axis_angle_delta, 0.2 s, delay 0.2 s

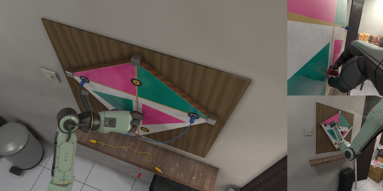R 649 -186 1177, 54 -35 -77, -8 -93 37, 10, tips 18 36 148, 20 79 150, 9 52 80, -13 50 72. Camera 204 -341 2106, 50 14 -85, 26 -97 0

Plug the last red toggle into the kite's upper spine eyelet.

position: -1.3 0.6 1.9; rotation: 0.50 0.86 0.00 0.7; gripper: 1.5; thumb: 0.1 -0.4 0.1; index: 0.0 0.1 0.0; middle: -0.1 0.0 0.6; ring: 0.0 -0.2 0.7
